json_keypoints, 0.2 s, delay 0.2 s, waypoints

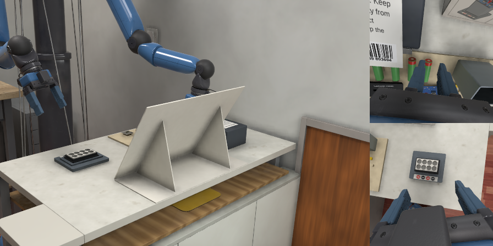R 512 -32 175, 39 37 -84, 69 -73 0, 94. L 482 481 62, -3 -17 -99, 43 -89 14, 27. Base. Camera 1901 -63 562, -90 32 -31, 33 94 4
{"right": {"points": [465.0, -76.5, 275.7, 472.4, 9.6, 174.8, 550.8, -73.1, 174.3]}, "left": {"points": [485.3, 500.7, 180.3, 491.9, 460.0, 65.2, 471.9, 501.7, 58.8]}, "base": [0.0, 0.0, 0.000]}

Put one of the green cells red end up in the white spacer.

{"right": {"points": [464.8, -77.1, 275.3, 472.2, 9.0, 174.4, 550.6, -73.7, 174.0]}, "left": {"points": [489.5, 506.5, 156.9, 496.7, 465.1, 42.1, 476.7, 506.8, 35.3]}, "base": [0.0, -0.1, -0.001]}
